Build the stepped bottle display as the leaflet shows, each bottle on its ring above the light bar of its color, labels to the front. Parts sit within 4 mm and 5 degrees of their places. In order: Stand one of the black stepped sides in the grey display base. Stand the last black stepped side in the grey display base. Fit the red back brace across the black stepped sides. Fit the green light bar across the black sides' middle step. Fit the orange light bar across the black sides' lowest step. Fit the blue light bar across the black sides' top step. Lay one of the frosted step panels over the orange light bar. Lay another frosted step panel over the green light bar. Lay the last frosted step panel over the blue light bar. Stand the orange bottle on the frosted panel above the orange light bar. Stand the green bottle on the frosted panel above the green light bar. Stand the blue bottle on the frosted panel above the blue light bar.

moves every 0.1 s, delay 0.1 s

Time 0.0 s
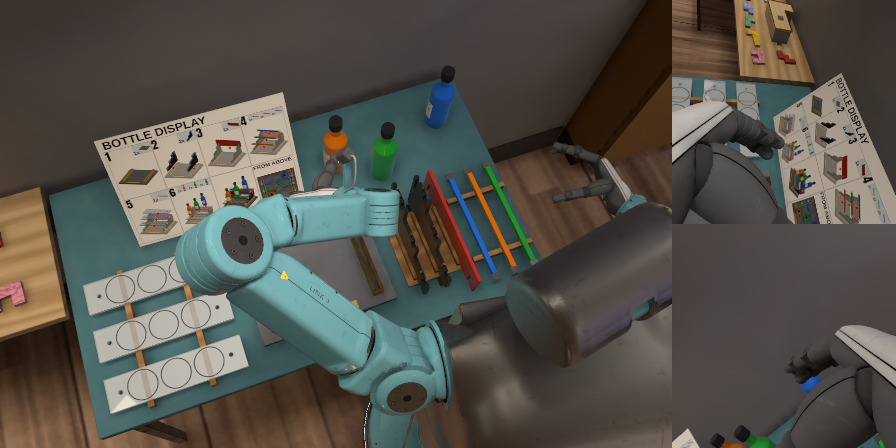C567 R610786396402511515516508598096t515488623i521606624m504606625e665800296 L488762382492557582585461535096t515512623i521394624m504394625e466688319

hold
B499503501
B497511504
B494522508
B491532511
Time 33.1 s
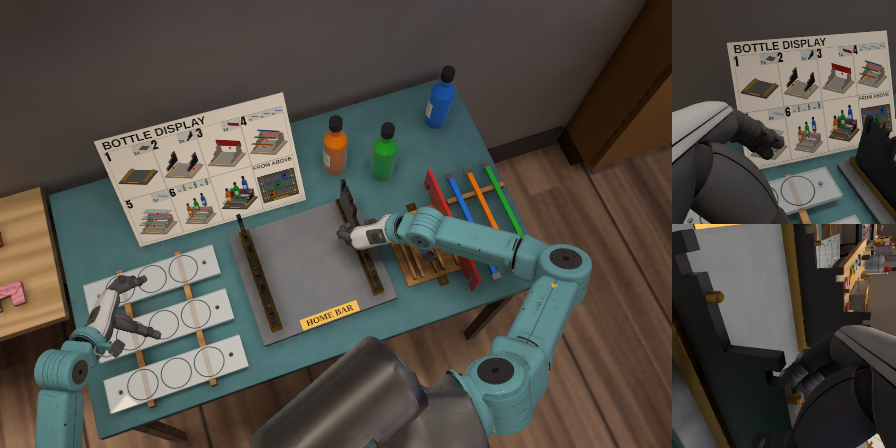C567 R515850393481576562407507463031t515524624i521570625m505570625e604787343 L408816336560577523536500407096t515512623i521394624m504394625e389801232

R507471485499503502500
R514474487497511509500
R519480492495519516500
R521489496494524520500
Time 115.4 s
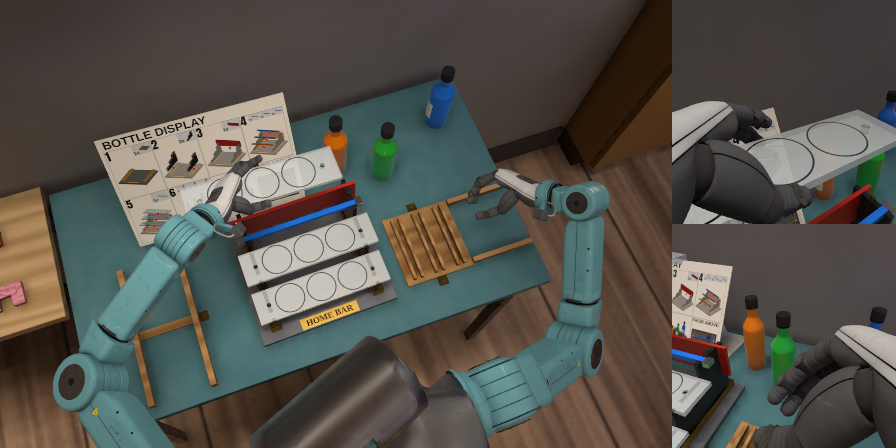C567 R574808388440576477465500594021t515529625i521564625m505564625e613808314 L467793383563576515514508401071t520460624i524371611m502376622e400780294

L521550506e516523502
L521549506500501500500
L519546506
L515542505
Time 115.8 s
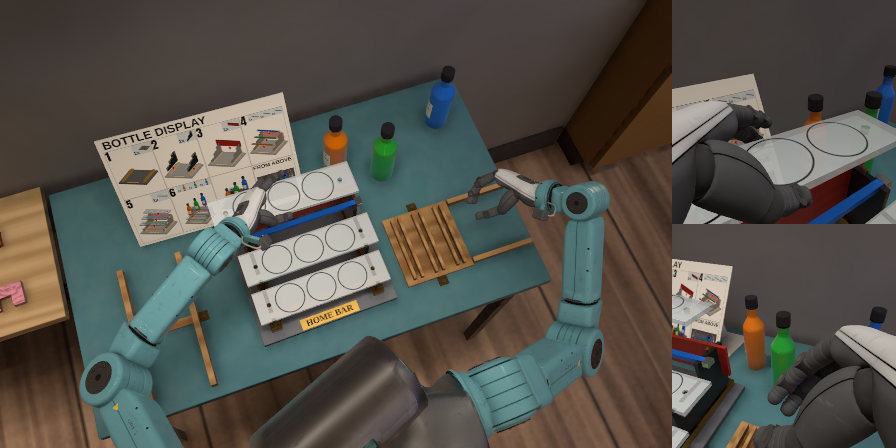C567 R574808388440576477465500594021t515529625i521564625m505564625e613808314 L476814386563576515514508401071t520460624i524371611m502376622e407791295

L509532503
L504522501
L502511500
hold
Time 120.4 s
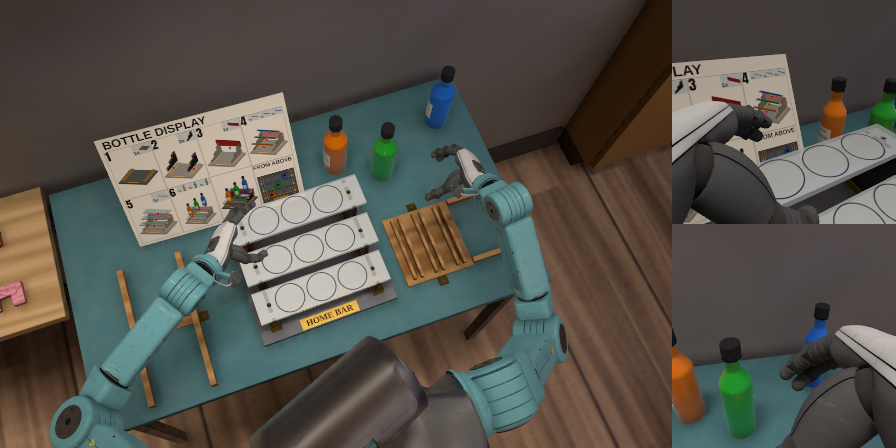C567 R552812408439578516526501597084t515497625i521596626m504596626e600815320 L459817369565573519521507403091t518476624i524371611m504368618e394795277

R489508510500510499500 L455488476497497501500
R494504505500505500500 L456490477497497501500
L457491478498496500500
L459492478498496500500
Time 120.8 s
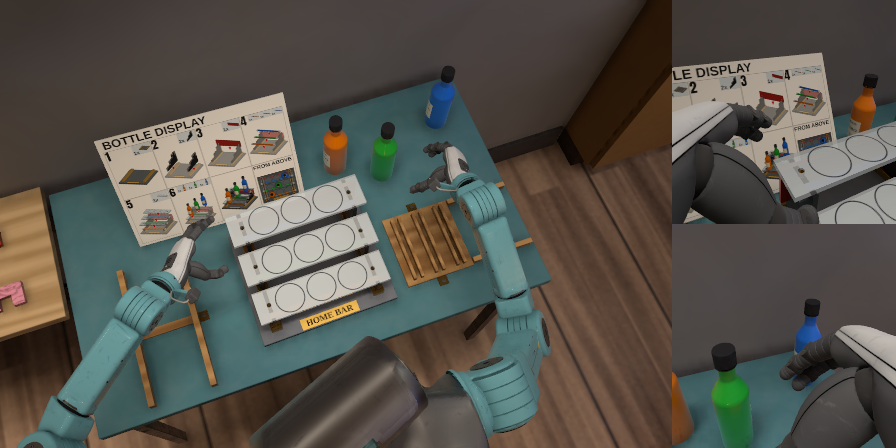C567 R548815412442578523538501593084t515497625i521596626m504596626e593818322 L438812358563574521527503404091t518476624i524371611m504368618e382785259

L460493478498497501500t500501500
L461495479498498501500
L463496481498497500500
L465497482498497501500
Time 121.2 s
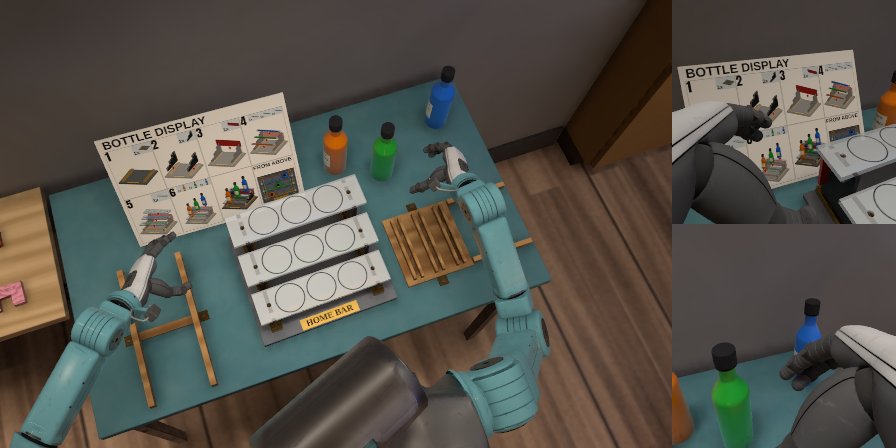C567 R548815412442578523538501593084t515497625i521596626m504596626e593818322 L422809349562576522532501405092t518476624i524371611m504368618e378777245

L468497483498498501500
L474498487499498500500
L482499491
L491500495
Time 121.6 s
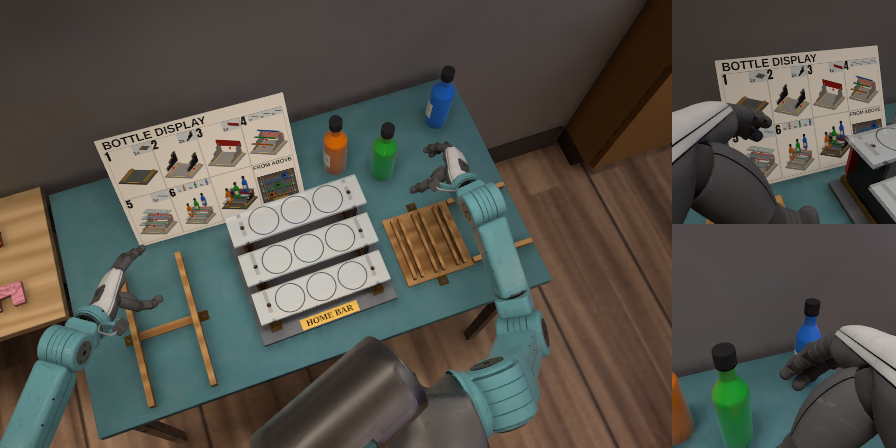C567 R548815412442578523537500593084t515497625i521596626m504596626e593818322 L411808343561576522534500406092t518476624i524371611m504368618e377773238

hold
L499500500
hold
B501501500
B505508500
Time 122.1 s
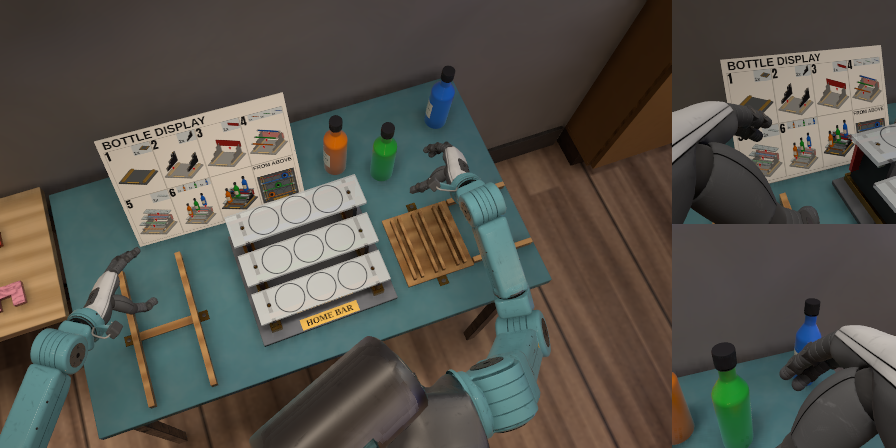C567 R548815412442578523537500593084t515497625i521596626m504596626e593818322 L409808342561576522534500406092t518477624i524371611m504368618e377772237

B512521500
B519532500
R496500500500500499500 B522536500
B519532500
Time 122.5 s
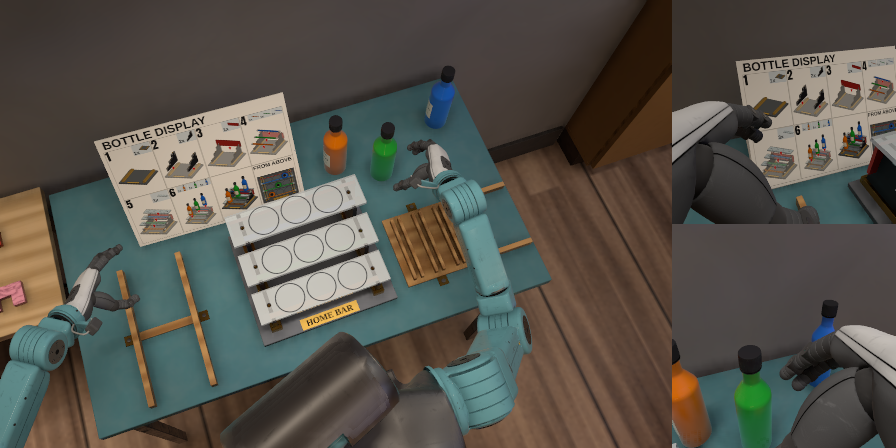C567 R536815414442578523537500593084t515497625i521596626m504596626e584818324 L398808344561576522534500406092t518477624i524371611m504368618e368772238

B512520500
hold
hold
hold
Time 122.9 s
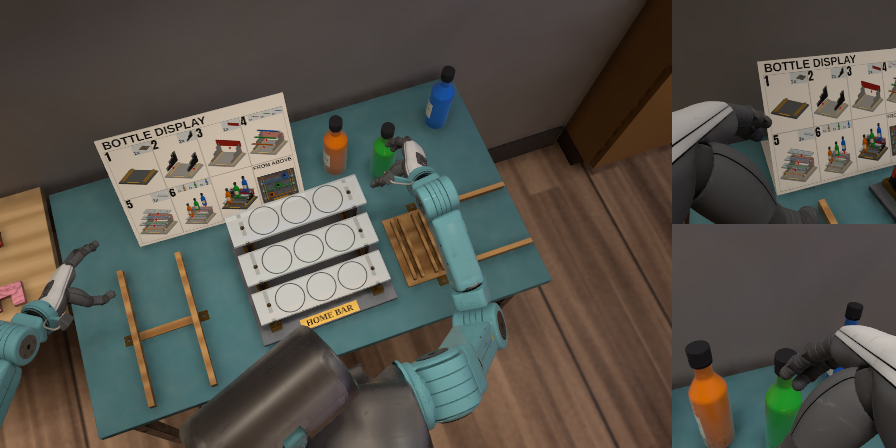C567 R528815415443579523538500593084t515497625i521596626m504596626e573818326 L390808346561576522534500406092t518477624i524371611m504368618e357772240

hold
hold
hold
hold
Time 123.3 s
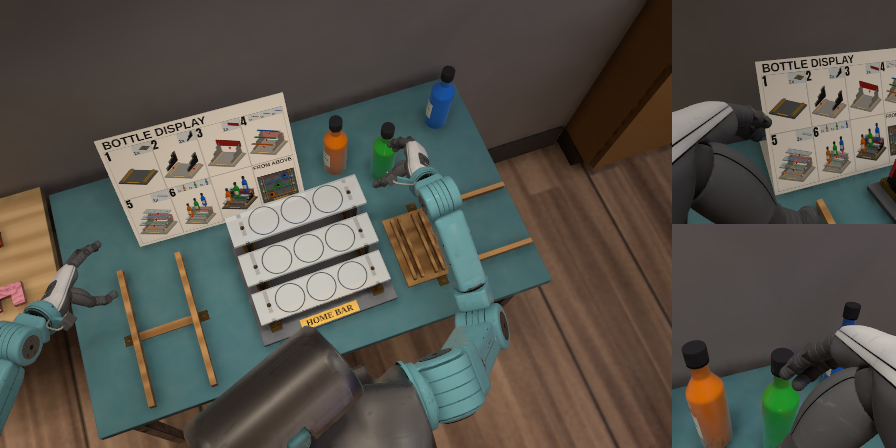C567 R528815415443579523537500593084t515497625i521596626m504596626e573818326 L390808346561576522534500406092t518477624i524371611m504368618e357772240

R498500498500503500500
R495500496500507500500
R491501495499513500500
R487501498499517499500
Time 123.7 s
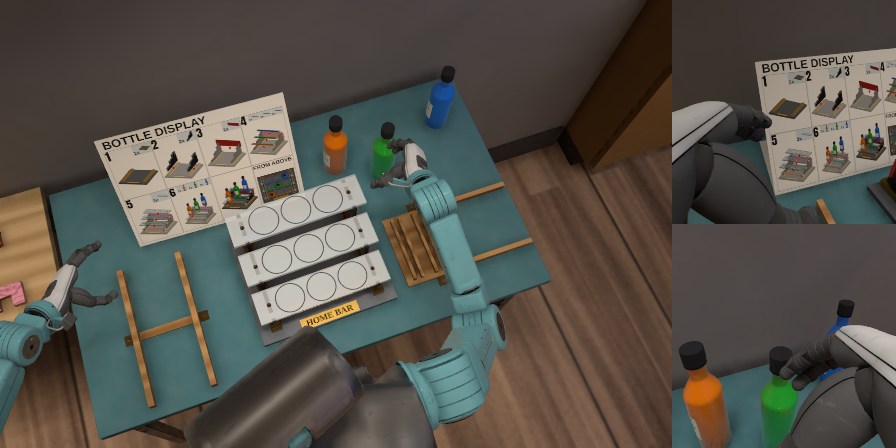C567 R527815414444579527544500590084t515497625i521596626m504596626e572819325 L390808346561576522534500406092t518477624i524371611m504368618e357772240

R479501508500521499500
R474503518500523500500
R474511524500520500500
R477518525500516499500
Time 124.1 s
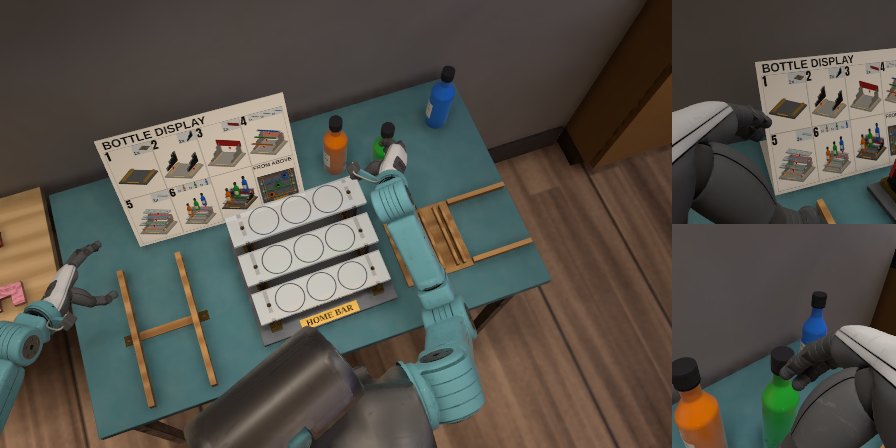C567 R517817421457579543571501570084t515497625i521596626m504596626e553821331 L390808346561576522534500406092t518477624i524371611m504368618e357772240

R482523524500512499500
R485526522500509499500
R486527521500507500500e483495508
R486525519500506500500e489492511
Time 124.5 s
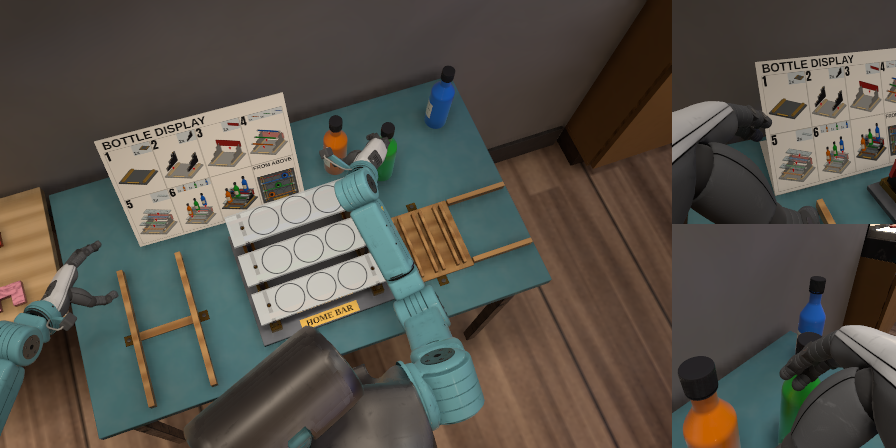C567 R510828431464580548581501559084t515497625i521596626m504596626e542819335 L390808346561576522534500406092t518477624i524371611m504368618e357772240

R490519516500505500500e495491512
R493513511500504500500e496493508
R497507505
hold
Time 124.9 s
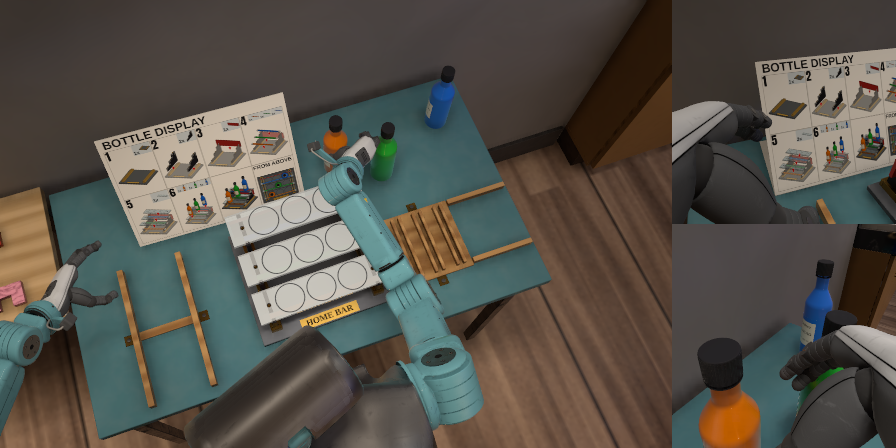C567 R507834436467580550584500554084t515497625i521596626m504596626e540816338 L390808346561576522534500406092t518477624i524371611m504368618e357772240

R500500500
hold
R500501501
R498504503
R496509506
R493515511e496494507
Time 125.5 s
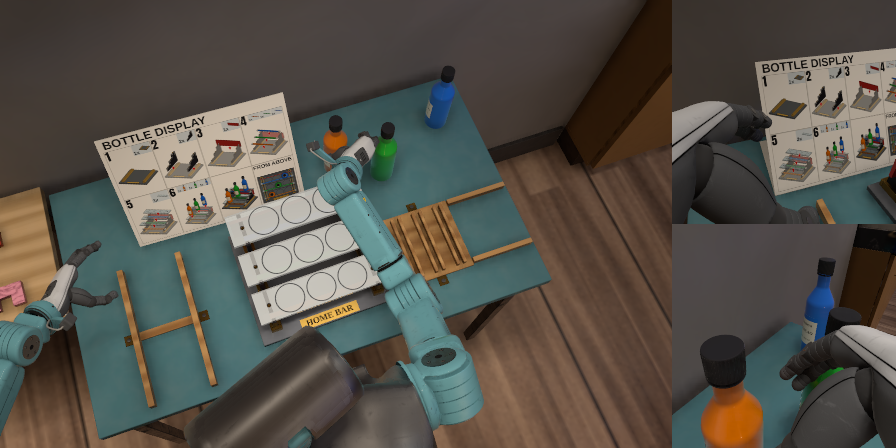C567 R507835436467580550584500554084t515497625i521596626m504596626e540816338 L390808346561576522534500406092t518477624i524371611m504368618e357772240

R492519514e497490511
R492521515501501500500e493489511
R492520515
R492517512
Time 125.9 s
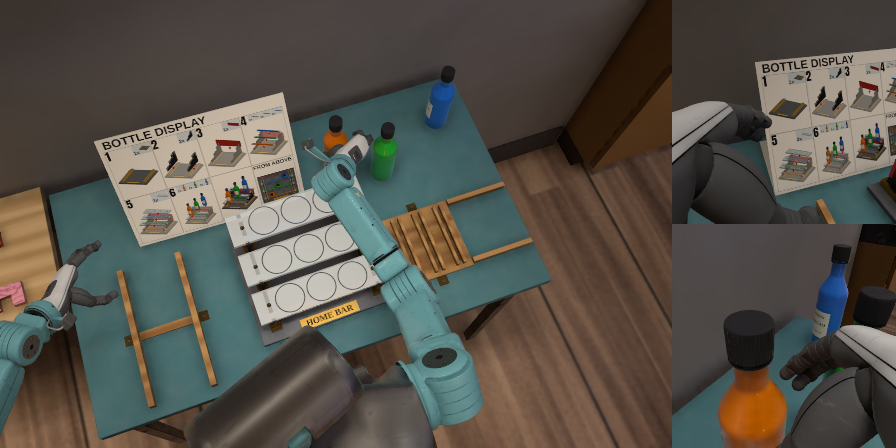C567 R504842442468580551584500554084t515497625i521596626m504596626e537812342 L390808346561576522534500406092t518477624i524371611m504368618e357772240

R495512509
R497506504
hold
R500500500
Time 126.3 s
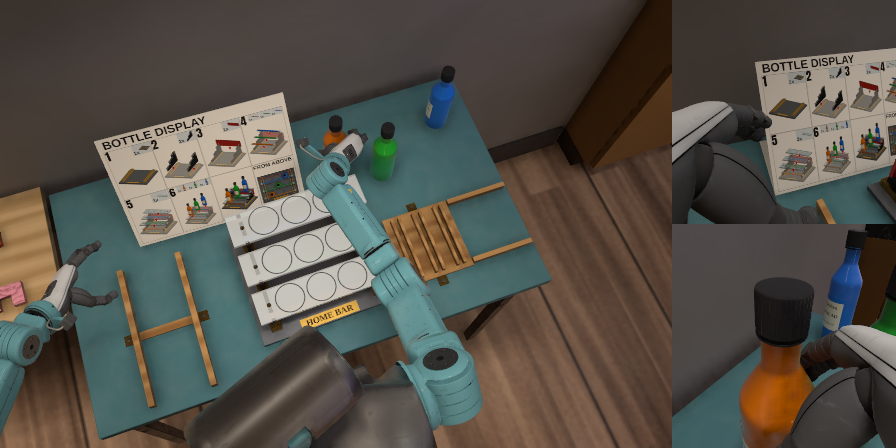C567 R501848446468580551585500553084t515497625i521596626m504596626e533809344 L390808346561576522534500406092t518477624i524371611m504368618e357772240

hold
Rt501506500i500495500m500493500
Rt502515501i500485501m500486500
Rt503526501i502487501m499491502
Rt503526500i503485500m500486498
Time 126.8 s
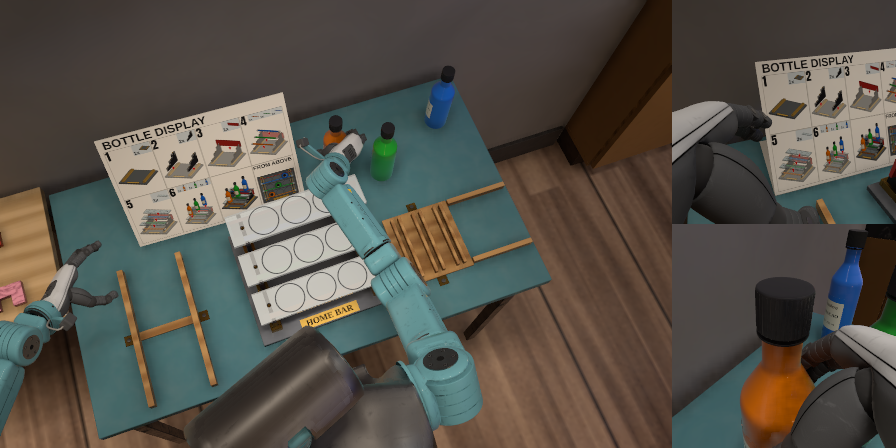C567 R501848446468579551585500553066t516506626i521587626m504587626e533809344 L390808346561576522534500406092t518477624i524371611m504368618e357772240

Rt503526498i502485499m500486497
Rt502525496i501485498m500486497
Rt500525496i500485498m500486496
Rt498525496i499485498m500486496
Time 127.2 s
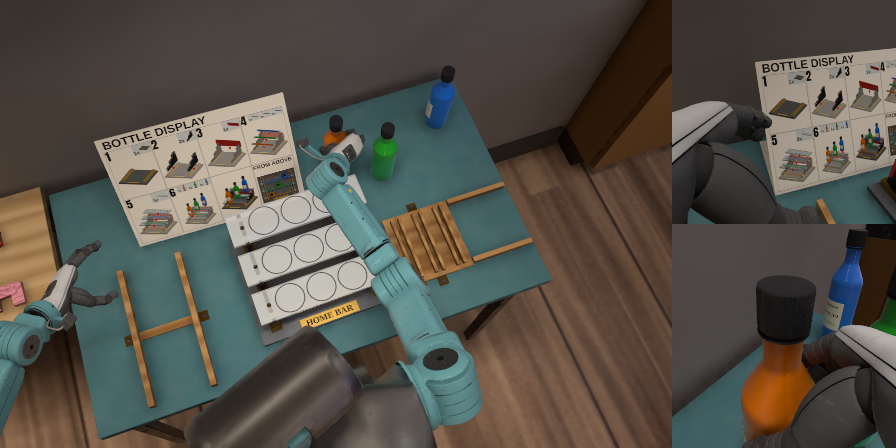C567 R501848446468580551585500553050t519516627i525580626m503582625e533809344 L390808346561576522534500406092t518477624i524371611m504368618e357772240

Rt497526496m500486497
hold
hold
hold
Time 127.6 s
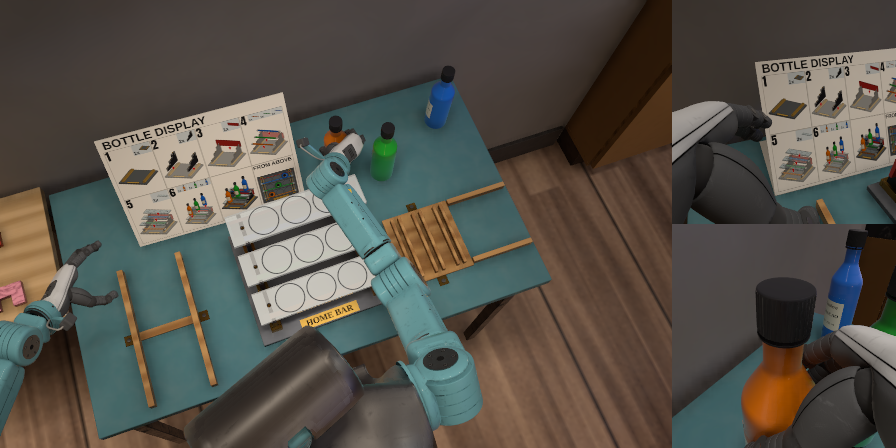C567 R501848446467579551585500553050t516515627i525579626m503581625e533809344 L390808346561576522534500406092t518477624i524371611m504368618e357772240

R500493500
R500484499
R499470497500498500500
R498459493500496500500
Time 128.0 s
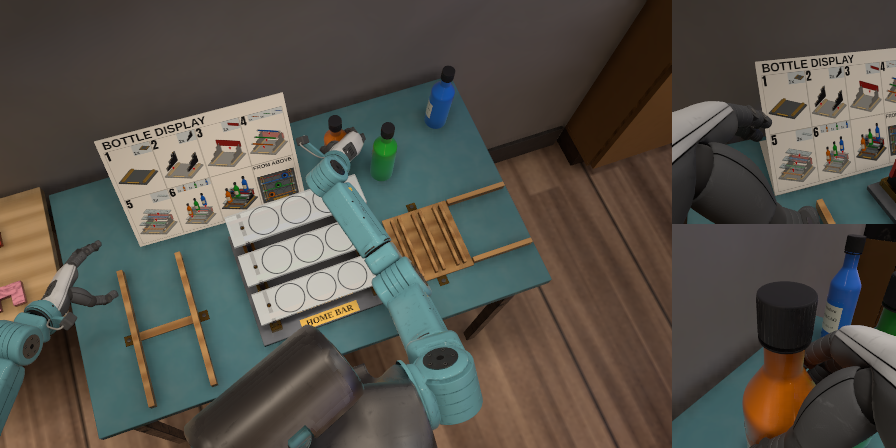C567 R501842445467580550584500554050t514515627i525578626m502582625e534810344 L390808346561576522534500406092t518477624i524371611m504368618e357772240

R497451486500492500500
R496449480500489500500
R496449477500487500500e519501500
R495450476500487500500e517498503
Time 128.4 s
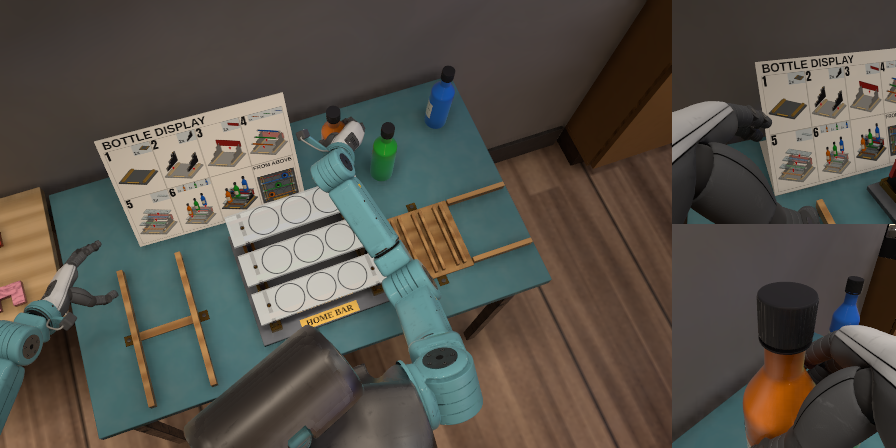C567 R499822437460580545575501566050t513515627i525578626m502582625e540811344 L390808346561576522534500406092t518477624i524371611m504368618e357772240

R494450475500486500500e514495505
R494451474499485501500e511493506
R493452472499483501500e510492507
R493455469499482500500e509491507
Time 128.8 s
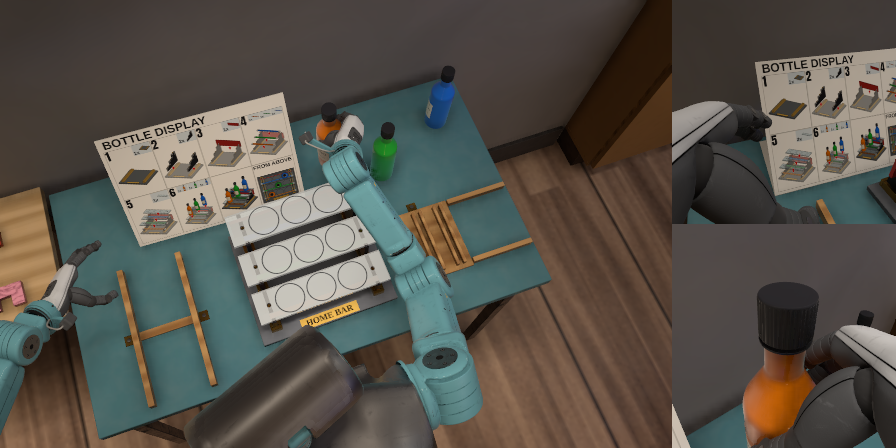C567 R497805427452580537562501578050t513515627i525578626m502582625e544809345 L390808346561576522534500406092t518477624i524371611m504368618e357772240

R492460468499482500500e508492507
R492464467499481500500
R492471467499481500500
R492476467500481501500
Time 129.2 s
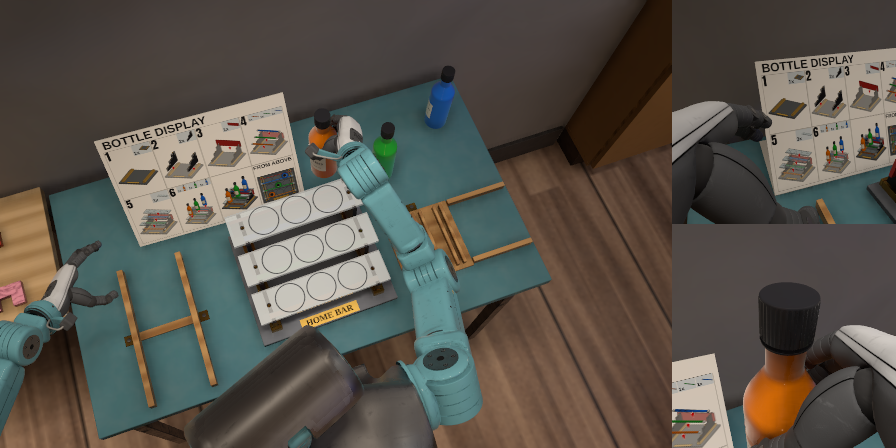C567 R493789413444580522539502592050t513515627i525578626m502582625e548806348 L390808346561576522534500406092t518477624i524371611m504368618e357772240

R491482467499480501500
R491488467499480500500
R491494467499481500500e514499499
R491500467499481500500e525497499
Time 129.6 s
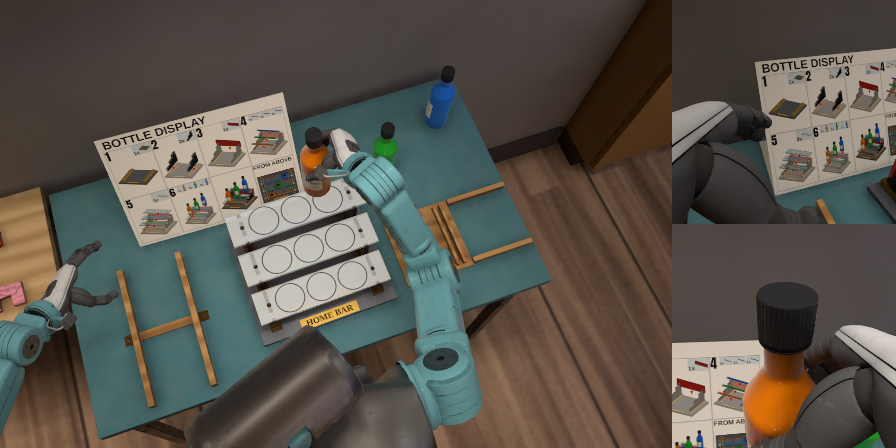C567 R490783398440580505512502599050t513515627i525578626m502582625e549805349 L390808346561576522534500406092t518477624i524371611m504368618e357772240

R492505466499481500500e526499496
R491510466499481500500e518505492
R490514467499481500500e511511489
R490518467499481500500
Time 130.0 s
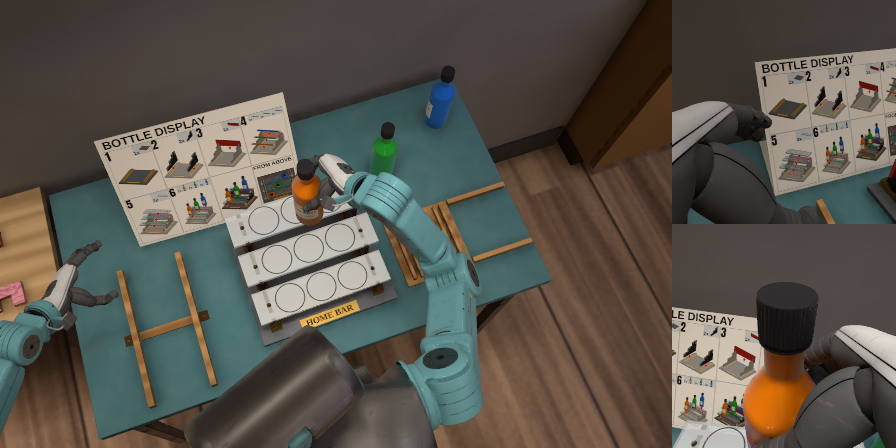C567 R486788381442580486481503598050t513515627i525578626m502582625e559807345 L390808346561576522534500406092t518477624i524371611m504368618e357772240

R491522467499481500500
R491526467499481500500
R491529467499481500500
R490531467500481500500
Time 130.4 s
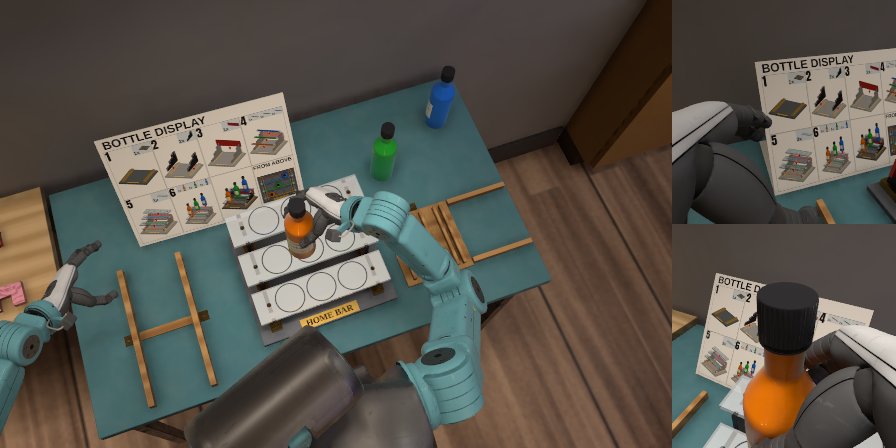C567 R482797368448580472457504590050t513515627i525578626m502582625e561812340 L390808346561576522534500406092t518477624i524371611m504368618e357772240

R490534466500481499500
R490536467499482499500
R491537474499484500500
R492535483500488500500
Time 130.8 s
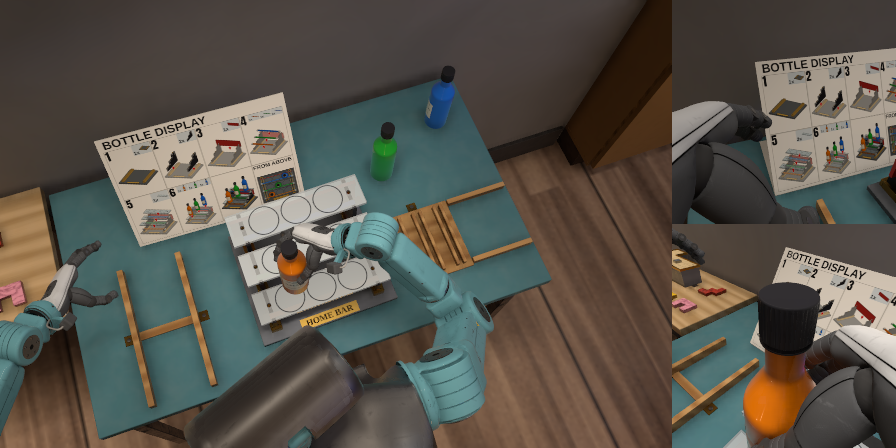C567 R478815353459580457433505574050t513515627i525578626m502582625e565820328 L390808346561576522534500406092t518477624i524371611m504368618e357772240

R494528494500493500500
R496519501500497500500
R498509503
hold
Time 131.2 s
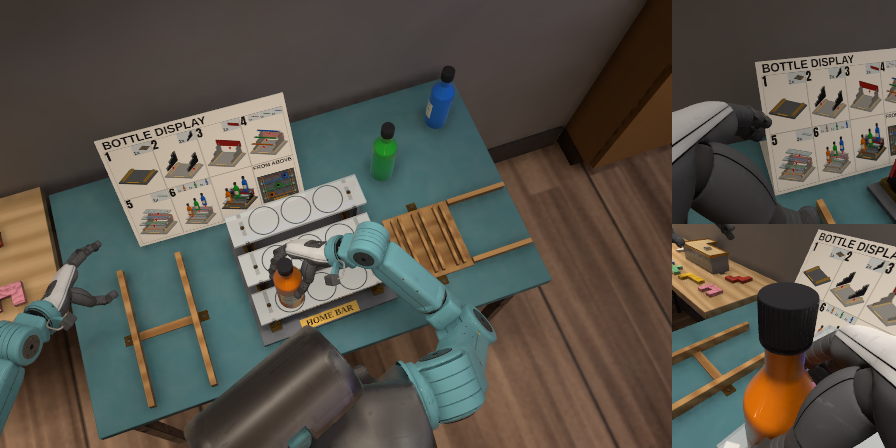C567 R476824351462580454428505569050t513515627i525578626m502582625e566822324 L390808346561576522534500406092t518477624i524371611m504368618e357772240

hold
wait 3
R501497500
hold
hold
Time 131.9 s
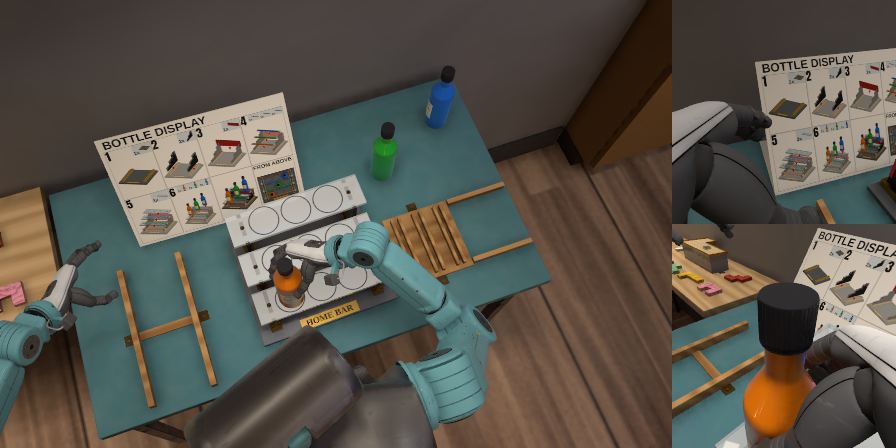C567 R476824352462580454428505569050t513515627i525578626m502582625e566822324 L390808346561576522534500406092t518477624i524371611m504368618e357772240

hold
R500499501
R498500501500501501500
R497501501
R499503501
R500504501
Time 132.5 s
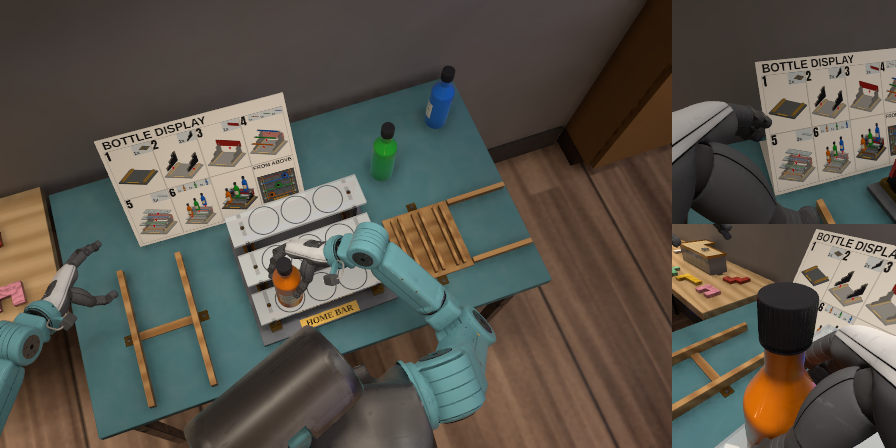C567 R476825352461580455429504570050t513515627i525578626m502582625e565822323 L390808346561576522534500406092t518477624i524371611m504368618e357772240

R501505500
R500504500
R500504500
R500504500
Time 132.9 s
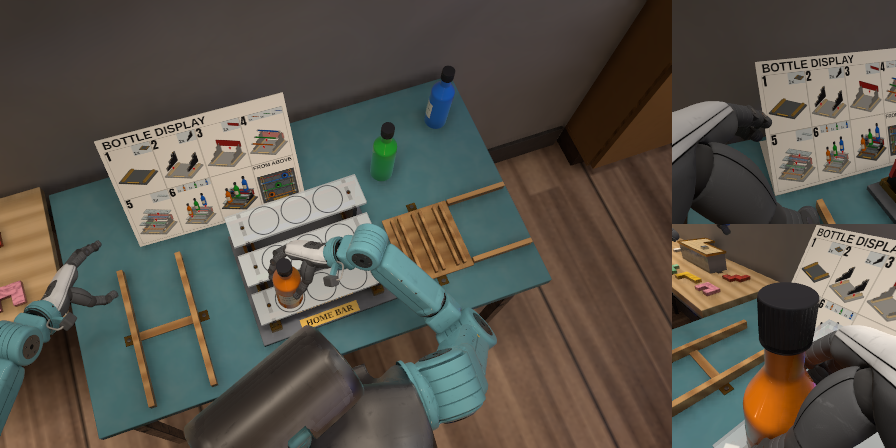C567 R476827352461580455429504570050t513515627i525578626m502582625e566823322 L390808346561576522534500406092t518477624i524371611m504368618e357772240

R501503500
hold
hold
R500500500t502524496i499488498m501487497
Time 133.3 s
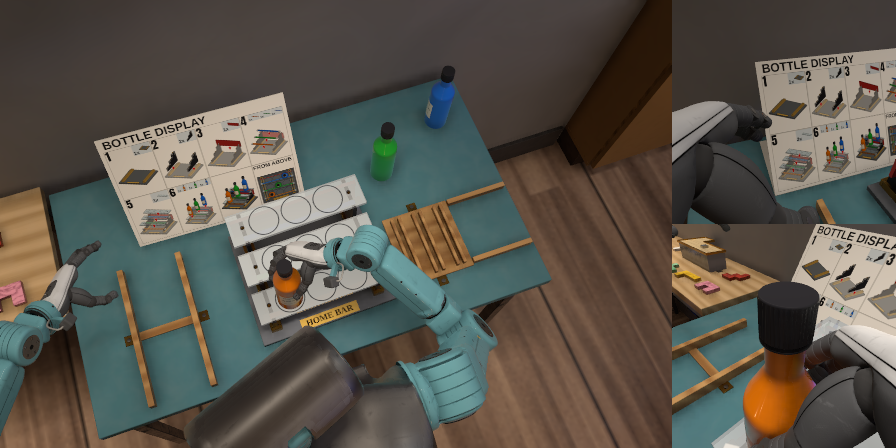C567 R476829352460580455429504570050t514515627i525578626m503582625e566823322 L390808346561576522534500406092t518477624i524371611m504368618e357772240

R500501500t501511499i500495499m500494499
Rt500499500i500501500m500501500
R500501499
Rt499499501i500502500m500502500
R500500500t499499501i500502500m500502500
R503494503t500497501i500504500m500504500
R507487507t501484498i499510499m500512500
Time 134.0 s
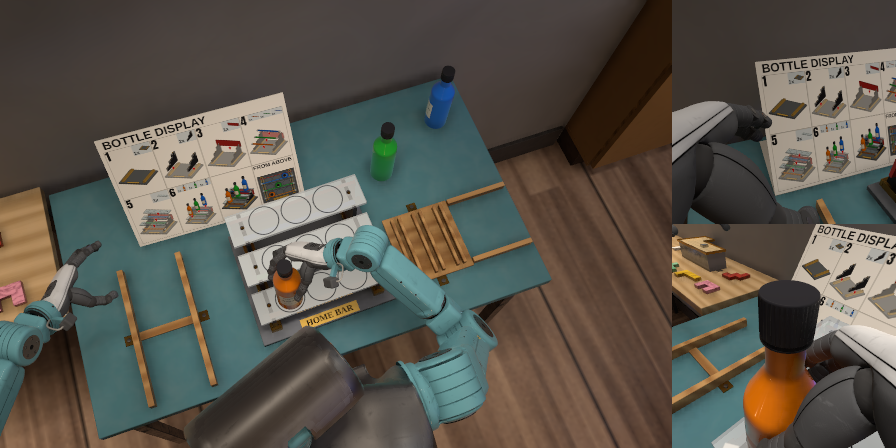C567 R476828352461580455429504570056t513511627i525581626m503585625e566823322 L390808346561576522534500406092t518477624i524371611m504368618e357772240

R511479512t502477496i498514499m501511500
R514473515t502482496i497513499e502491515
R518471518500503500500t501491498
R520474521500508500500t500499500m501501500
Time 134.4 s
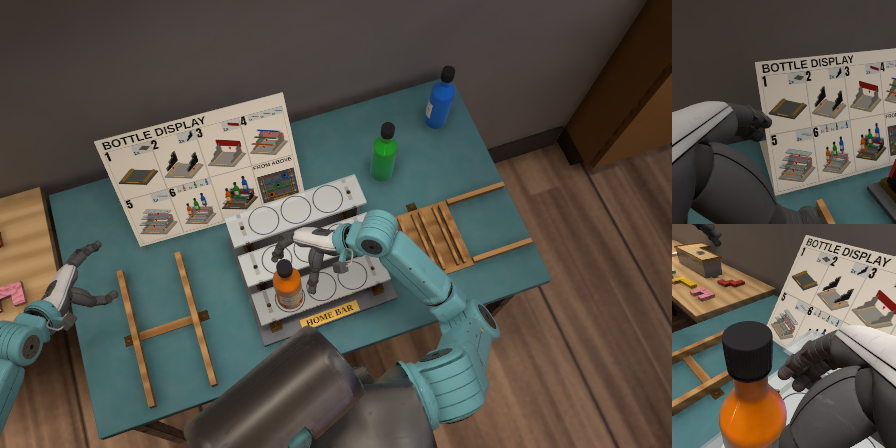C567 R481819358460580455429504570089t515491624i523595625m503596625e567820326 L390808346561576522534500406092t518477624i524371611m504368618e357772240

R521484524501516500500t500502501i499500500
R521495526501523499500t500503500
R520500525501527499500t500504500
R519501525501528499500t500504500
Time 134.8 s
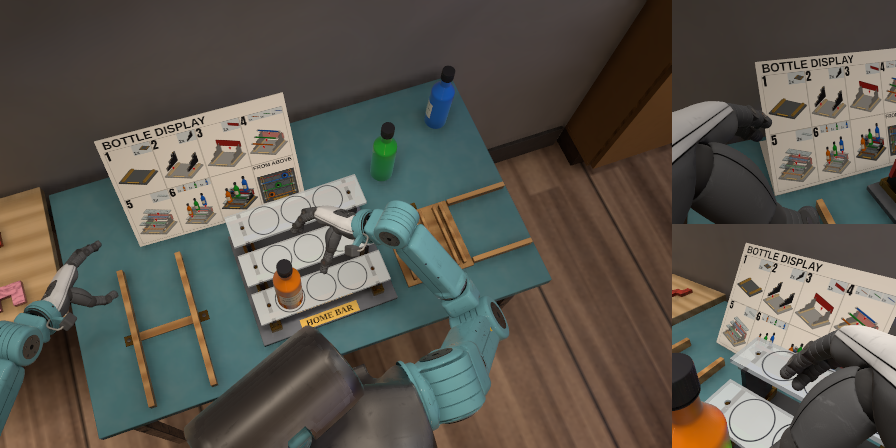C567 R489813368451581468450504586088t515494625i521596625m504596625e572817328 L390808346561576522534500406092t518477624i524371611m504368618e357772240

R519500525501528500500t500503500
R519499525501528499500
R518499525501528499500
R518498525501528499500
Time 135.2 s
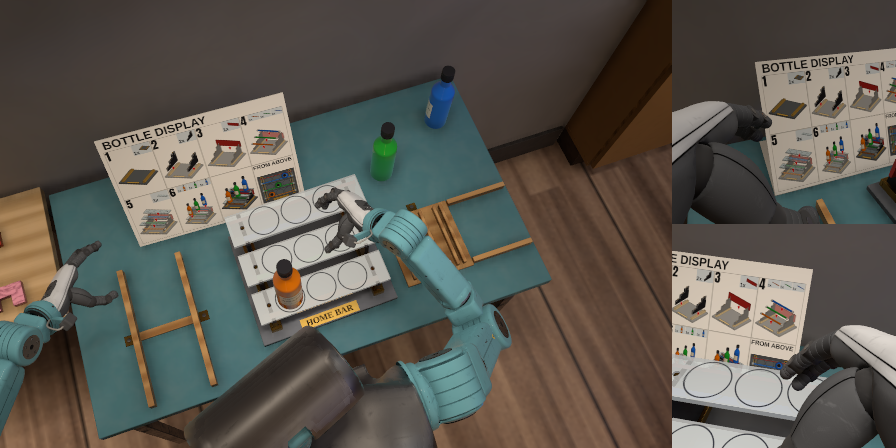C567 R498813382442581494494503600084t515497625i521596625m504596625e572819324 L390808346561576522534500406092t518477624i524371611m504368618e357772240

R518499524500528499500
R517499525500528499500
R517500525500528498500
R517499525501527498500
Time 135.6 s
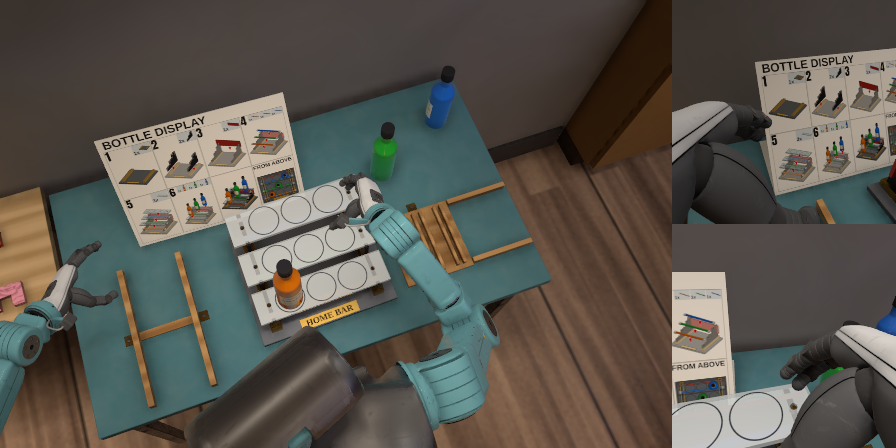C567 R504813392445582515530503595084t515497625i521596625m504596625e568821325 L390808346561576522534500406092t518477624i524371611m504368618e357772240

R517501525501527498500
R517503525500528498500
R516505526500528499500
R516506526500528499500
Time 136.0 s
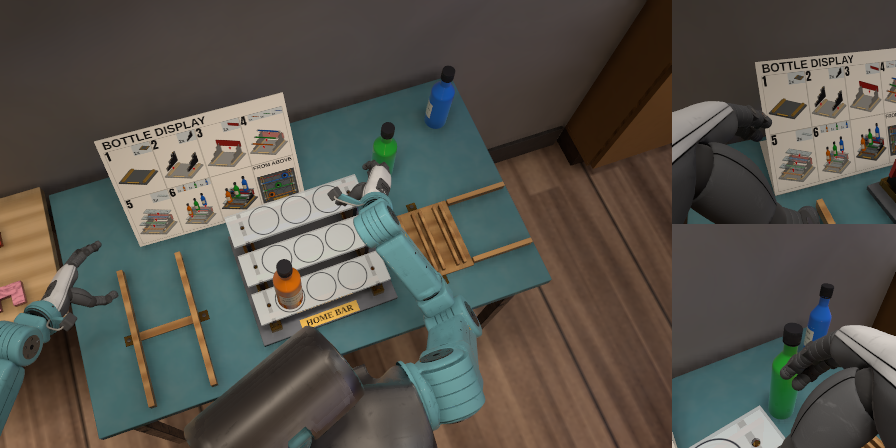C567 R513814405459583538569502572084t515497625i521596625m504596625e557821330 L390808346561576522534500406092t518477624i524371611m504368618e357772240

R516509525500527498500
R515511525500527499500
R514514524500526499500e480492514
R514515523499524499500
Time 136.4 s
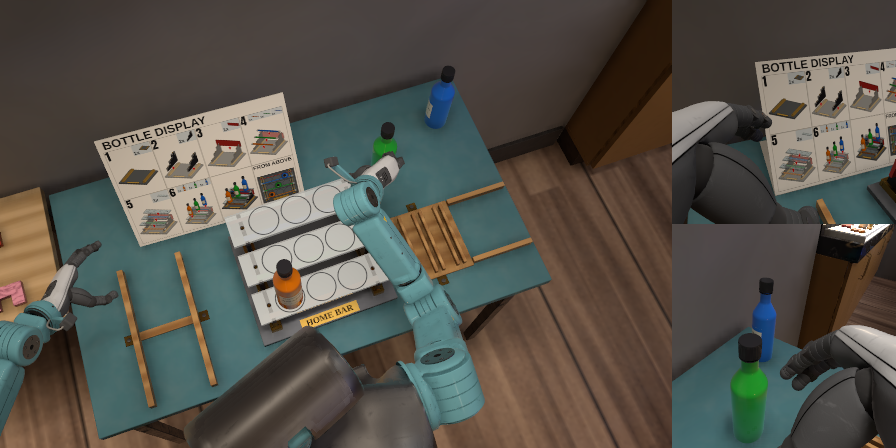C567 R519818415475584549590501544084t515497625i521596625m504596625e549819334 L390808346561576522534500406092t518477624i524371611m504368618e357772240

R514517523499523499500
R512518522500522499500
R511518520500521499500
R511518519500519500500
